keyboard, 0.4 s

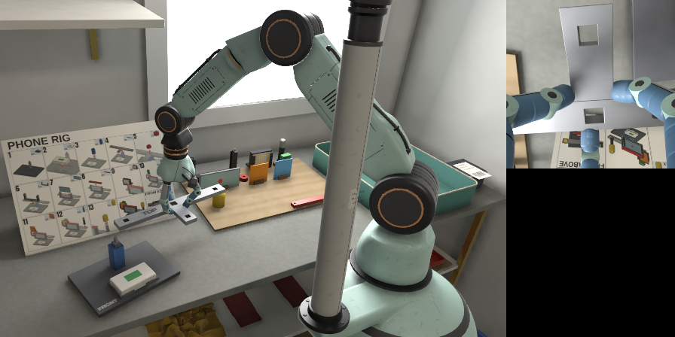R -151 639 935, 0 100 1, -100 0 -10, 39, tips 0 -24 144, 25 13 145, -27 15 146. Base. Camera 772, 4 48 88, 100 -8 0

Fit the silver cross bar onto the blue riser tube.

> a65 r6 s65 q2 x15 thumb -1 -1 1 middle 1 -1 -1
